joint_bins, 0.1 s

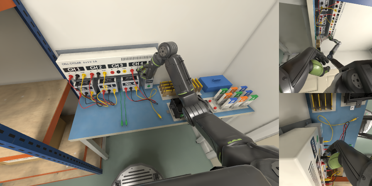R joints 50 13 -20 88 47 -101 165, 604 -88 227, 61 71 -35, -29 -22 -93, 0, tips 8 41 122, 17 59 125, 6 45 62, -10 43 56, -22 41 51. L joints -45 13 12 76 145 -104 -17, 69 213 48, -6 -75 66, -96 22 15, 10, tips 15 -34 125, 21 -59 126, 4 -59 126, -13 -60 122, -28 -62 109. Torso joints 443. Base. Head -9 49. Camera 94 -11 610, 66 -10 -75, -15 -99 0

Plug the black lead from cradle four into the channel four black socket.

128 128 128 128 128 128 128 0 128 128 128 128 128 128 128 128 128 128 128 128 128 128 128 128 128 128 128 128 128 128 26 128 128 128 128 128 128 128 128 128 128 128 128 128 128 128 128 128 128 128 128 128
